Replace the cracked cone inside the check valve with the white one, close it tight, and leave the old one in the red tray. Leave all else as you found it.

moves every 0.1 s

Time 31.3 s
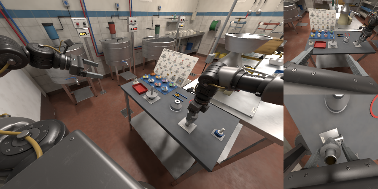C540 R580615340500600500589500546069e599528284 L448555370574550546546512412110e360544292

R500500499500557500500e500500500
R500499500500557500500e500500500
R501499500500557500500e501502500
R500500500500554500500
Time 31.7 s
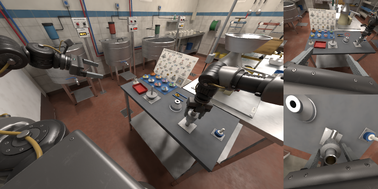C540 R581615340500600500594500465069e599529284 L448555370574550546546512412110e360544292

R500500500500535500500
hold
R501500499500502500500
R500500499500500500460
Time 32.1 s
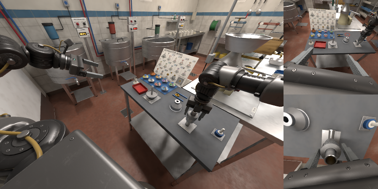C540 R581615340500600500584500446069e600531284 L448555370574550546546512412110e360544292

R500500500500500500460
R500500500500499500460
R500500500500500500490
R500500500500496500490
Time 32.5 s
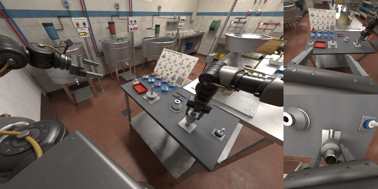C540 R580615340500600500585500447057e600531284 L448555370574550546546512412110e360544292

R500500500500477500490
R500500500500456500500e496489499
R500500500500444500500
R500500500500443500500e494484498
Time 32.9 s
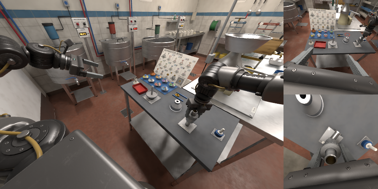C540 R580615340500600500600500508057e598527284 L448555370574550546546512412110e360544293

R500500500500443500500
R500500500500442500500
R500500500500443500500
R501500500500443500500
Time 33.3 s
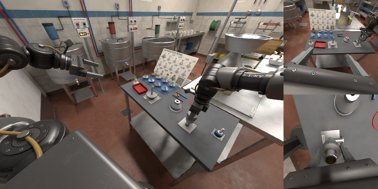C540 R580615340500600500569500572057e596522283 L448555370574550546546513412110e360544292

R501500500500443500500e498496499
R501500500500443500500e500501500
R501500500500442500500e500500500
R501500500500443500500e499500501
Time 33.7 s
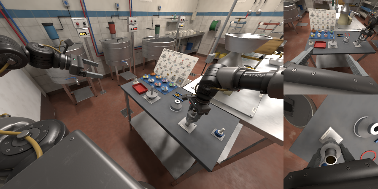C540 R580615340500600500482500598057e595520283 L448555370574550546546512412110e360544293

R501500500500443500500e499500501
R500500500500443500500e499499500
R500500500500442500500e499499500
R500500500500443500500e500502501
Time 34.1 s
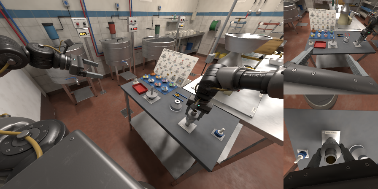C540 R580615340500600500415500552057e595520283 L448555370574550546546512412110e360544292

R501500500500443500500e500502501
R501500500500443500500e500500500
R501500500500443500500e500500500
R500500500500443500500e499499500
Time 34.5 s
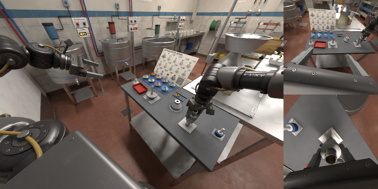C540 R581614340500600500404500471057e595520283 L448555370574550546546512412110e360544292

R500500500500443500500e499499500
R500500500500443500500e499499500
R500500500500442500500e500500500
R500500500500443500500e501502500
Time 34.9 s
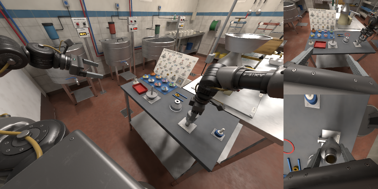C540 R580614340500600500448500415057e595520283 L448555370574550546546512412110e360544292

R500500500500443500500
R500500500500447500500e496494499
R500500500500466500500
R501500500500487500500
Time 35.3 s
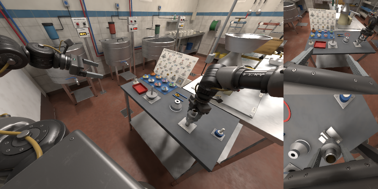C540 R580614340500600500517500401057e593518282 L448555370574550546546512412110e360544292

hold
hold
R500500500500500500511
hold
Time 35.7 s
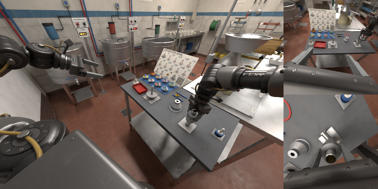C540 R580614340500600500517500402059e593518282 L448555370574550546546512412110e360544292

hold
hold
R500498499
R500492499
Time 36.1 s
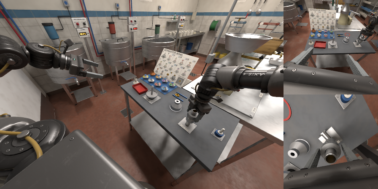C540 R580614340500600500517500402068e593518282 L448555370574550546546512412110e360544292

R500485500
R500482500
R500484500
R501491500
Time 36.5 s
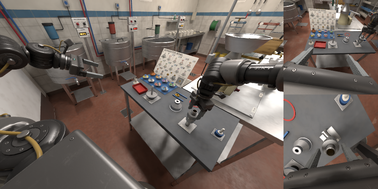C540 R580607340500600500517500402068e593514281 L448555370574550546546512412110e360544293

R501497500
hold
R500500499500500500460
R500500499500500500460
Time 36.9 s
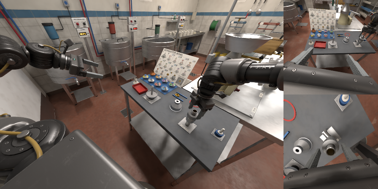C540 R580607340500600500517500402066e592513281 L448555370574550546546512412110e360544292

R500500500500500500460
R500500500500500500460
R500500500500500500460
R500500500500500500470
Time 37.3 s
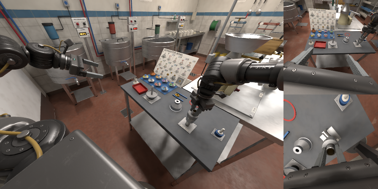C540 R580607340500600500517500402029e592513281 L448555370574550546546512412110e360544292

hold
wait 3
R500495500 L517508501496499499496
R500490500 L535516502492498498491
R501490500 L548521503489498498500
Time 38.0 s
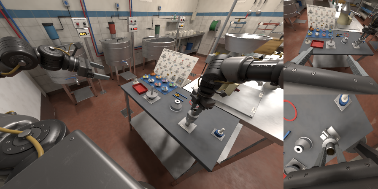C540 R580604340500600500517500402029e592512280 L458559371574552543548505412103e362544299

R501493500 L552522502488498498485
R501494500 L553523500489498499500
R500495500 L553523497490497500495
R500494500 L552521495492498501500
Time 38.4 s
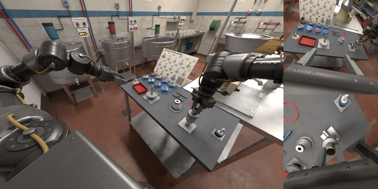C540 R580603340500600500517500402029e592511279 L477568371573557537550492414090e372546321

R500492500 L552520493493498502495
R501481499 L553520491494498502500
R504470498 L553520490495498502495e555510552
R516466493e498486495 L552519488496498503500e560506546
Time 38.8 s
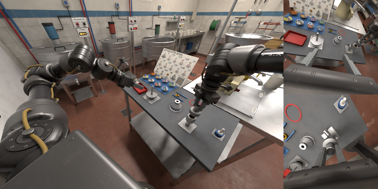C540 R581596340500600500517500402029e591507277 L500577368571562534553485417080e393552345

R529470486e515481482 L552518486497499503495e565503542
R540478481e523481478 L552518484499499503500e565496535
R546481480 L553517482500499503495e565484528
R546485479 L552517481501499503500e567478523
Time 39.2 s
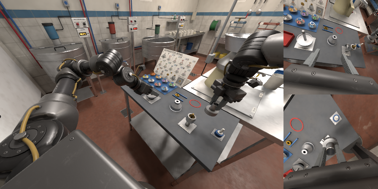C540 R598585332500600500517500402029e599500269 L524586361567566533555485418070e420550360

R545483481 L551515481502500502494e566473516
R544483481 L549516479504501501500e569474510
R543484481 L548514478505501500495e570482505
R543483481 L549512475506501499500e574482499
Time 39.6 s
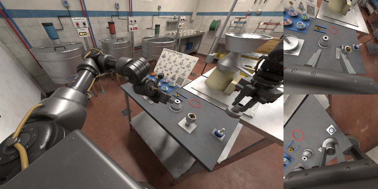C540 R617578324500600500517500402029e607495261 L546592352567565537555491417059e449540365

R541486482 L549513474507502498494e573490494
R532489486 L549512472507504497500e568498490
R521491491 L547511472507505496497e562497486
R509495496 L540509475507504496500e553498484
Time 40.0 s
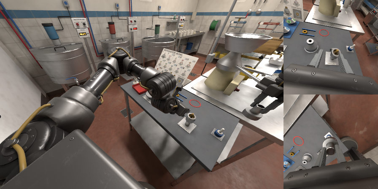C540 R629575319500600500517500402029e610493256 L564597342570559539551497414050e478537361

R502497498 L531506480506504496500e540504487
L517503487e521506493
L505500495501501499500
hold
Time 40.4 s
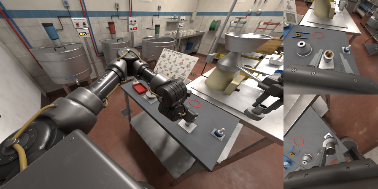C540 R630574319500600500517500402029e611493255 L573598336574554540548500412050e489538357

hold
hold
hold
L506508503500500500495
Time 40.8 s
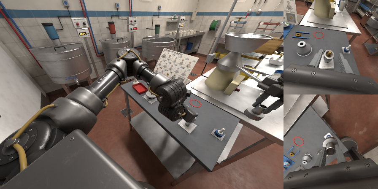C540 R630574319500600500517500402029e611493255 L573598336574554540548500412050e489538358

L511517506
L513521508500500500495
L513521508500500499495
L512519507500500499495
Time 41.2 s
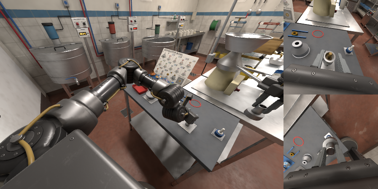C540 R630574319500600500517500402029e611493255 L579607340574554540548500412038e488549359

L510517506500500500495
L506509503500500500495
L502503501500500500495
L500500499500501500495
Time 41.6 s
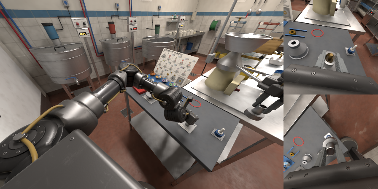C540 R630574319500600500517500402029e611493255 L581611341573554540548500412030e487554359

L499500499500501500495
L499500499500500499495
L499499500500500499495
L500499500500500500495
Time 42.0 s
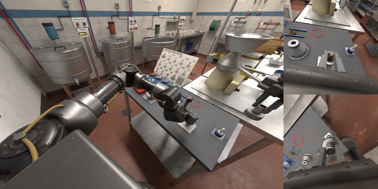C540 R630574319500600500517500402029e611493255 L581611341574554540548500412018e486555360

L500499500500500500495
L500500499500500500495
L499500499500500500495
L499500500500500500496
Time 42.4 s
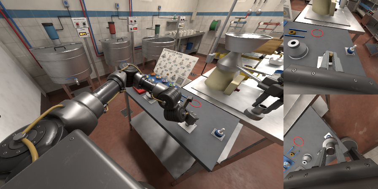C540 R630574319500600500517500402029e611493255 L581611341574554540548500412012e486555360

hold
hold
L500500500500500500497
hold
L500500500500500500497
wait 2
L500486499
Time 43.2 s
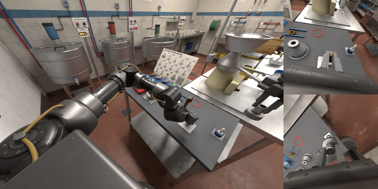C540 R630574319500600500517500402029e611493255 L581611341574554540548500412011e486555360

L499472500
L498463501
L495464504500499500500e501464498
L486470516500497500500e488471503
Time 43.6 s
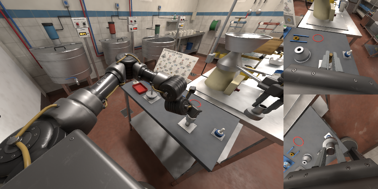C540 R630574319500600500517500402029e611493255 L580598342574554540548499412011e487543359

L476478529500495500500
L468486540500494500500
L464493543500493500500
L463495543500493500500
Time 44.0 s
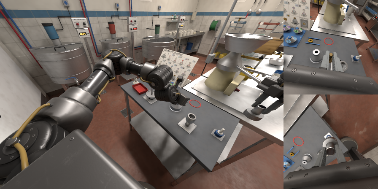C540 R630575319500600500517500402029e611493255 L568592357570554546555499417011e471540363

L464495542501493500500
L464495543501493500500e453500504
L464495543500493500500e455501502
L463495543500492500500e458503500
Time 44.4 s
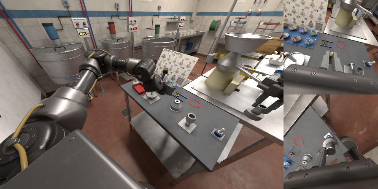C540 R630574319500600500517500402029e611493255 L551589377564554554564500424011e452541365

L463495543500492500500e460503498
L465495542500493500500
L464496543500493500500
L464499542500493500500
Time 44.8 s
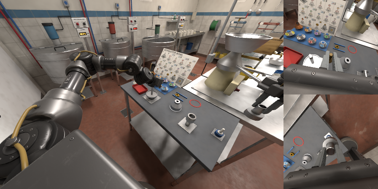C540 R630574319500600500517500402029e611493255 L536588395558554561572500431011e435542364

L463502543500493500500
L464508542500493500500
L465512541500493500500e476509493
L466517540501493500500e480510495
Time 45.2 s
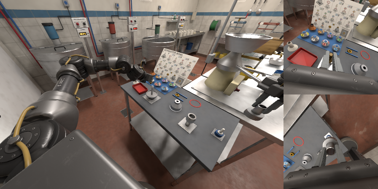C540 R630574319500600500517500402029e611493255 L521592413552555566579500439011e423547361

L467521538501494500500e482511495
L468526536500494500500e485516496
L469529536500494500500e489516497
L469531535500494500500e493514497
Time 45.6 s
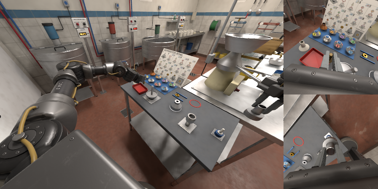C540 R630574319500600500517500402029e611493255 L509601427546555570583500445011e417553359

L471531532501494500500
L478533524501496499500
L487535515500497499500
L494533506500499500500
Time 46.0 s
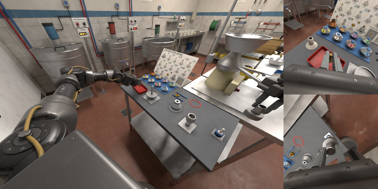C540 R630574319500600500517500402029e611493255 L500617439542554573587499450011e417559359

L499529501
L500522499
L500515499
L499507499
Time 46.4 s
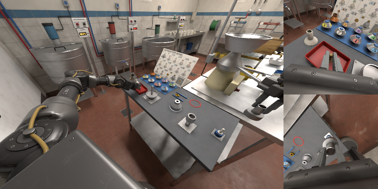C540 R630574319500600500517500402029e611493255 L500626439542554573587500450011e418564359

L500502499
hold
hold
L500502499499500500520
hold
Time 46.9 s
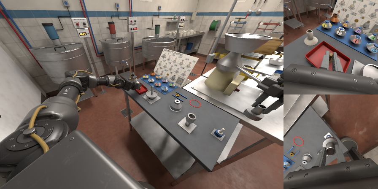C540 R630574319500600500517500402029e611493256 L500626439542554573587500450014e418564359

hold
hold
L500496498
L497483492
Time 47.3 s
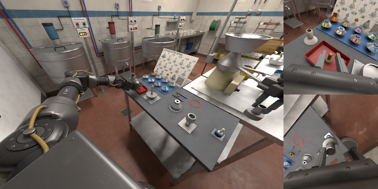C540 R630574319500600500517500402029e611493255 L500625438542554573587500450031e418564359

L495470485
L504463477500502500500
L516463471500504500500
L528464468500505500500e503481503
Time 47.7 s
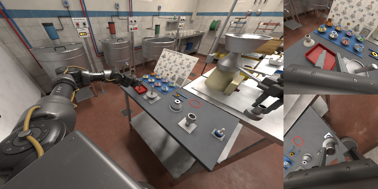C540 R630574319500600500517500402029e611493256 L503610428545554571585499447031e413558357

L534467467500505501500
L536469466500505501500
L536470465500505500500
L536473465500506500500
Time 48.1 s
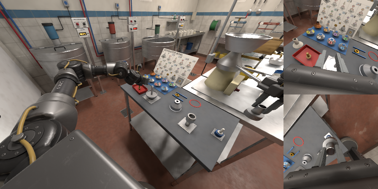C540 R630574319500600500517500402029e611493255 L518597413550554568581500441031e419551360

L538476463500506500500
L540480462500506500500e533483510
L541485460499506500503e536483508
L541492460499506500500e538488507
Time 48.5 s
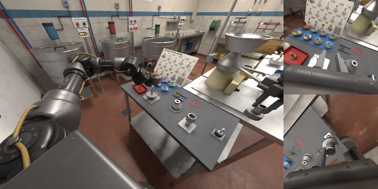C540 R630574319500600500517500402029e611493255 L535590397555554563575500434031e431545363

L542496459500507500504e541490506
L542502459500507500500
L540507460500506500500
L540510460500506500500
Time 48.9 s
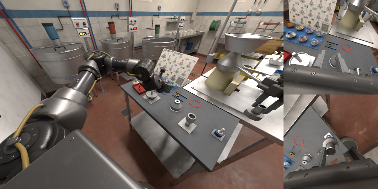C540 R630574319500600500517500402029e611493255 L550591382561554558569500428035e450542366

L541512460500506500504
L541513460500507500500
L540514460500507500500e546505494
L540513460500506500500
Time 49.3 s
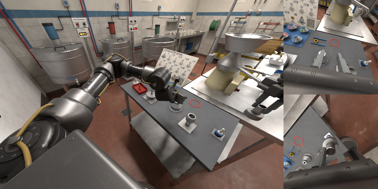C540 R630574319500600500517500402029e611493255 L570597363566554552561500421039e470545364

L539512460500506500504
L540513460500506500500
L540513460500506500500
L539513460500506500500
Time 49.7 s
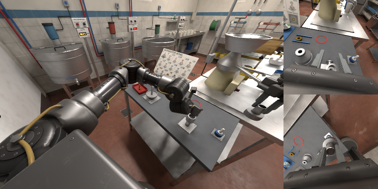C540 R630574319500600500517500402029e611493255 L587603347570554546554500416043e490549358

L539513460500507499504e537510482
L539513460500507499500
L538512461500506500500
L537513462500506500500
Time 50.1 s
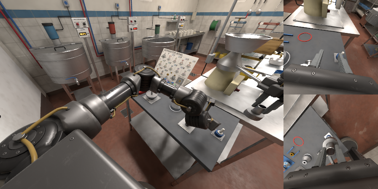C540 R630574319500600500517500402029e611493255 L602608332574554540547500412047e506553349

L533511466500506500500
L524508475500504500500
L515504483500503500503
L507501492
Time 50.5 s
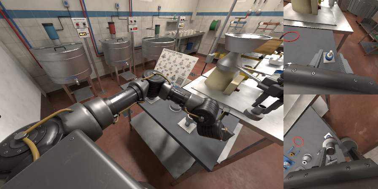C540 R630574319500600500517500402029e611493256 L613612321576554535542500409050e515557342

hold
hold
hold
hold
hold
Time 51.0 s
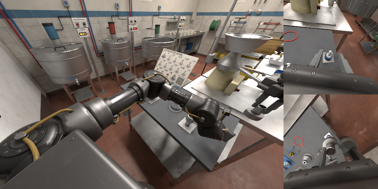C540 R630574319500600500517500402029e611493255 L613612320576554535541500409050e516557341

L505508503500500499495
L512517505
L515521506
L515520506
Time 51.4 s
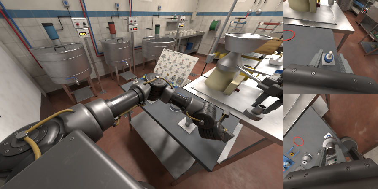C540 R630574319500600500517500402029e611493255 L618619323577554535542500409050e517560340

L514519506
L513517505500500500500
L507510503500500500495
L502503500
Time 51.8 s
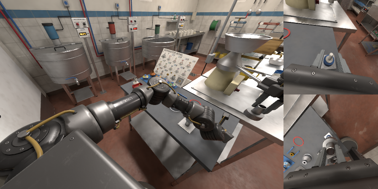C540 R630574319500600500517500402029e611493255 L623625324577554535541500409040e519563337

L500499500500500500495
hold
L499499500500500500495
hold
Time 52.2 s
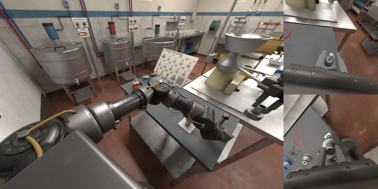C540 R630574319500600500517500402029e611493255 L623625324577554535541500409030e520563337

L500500500500500500495
hold
L499499499500500500495
L499499499
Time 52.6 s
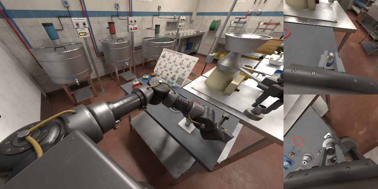C540 R630574319500600500517500402029e611493255 L623625324577554535541500409020e520563337

L499499500500500500495
L500500500
L500500500500500500495
hold
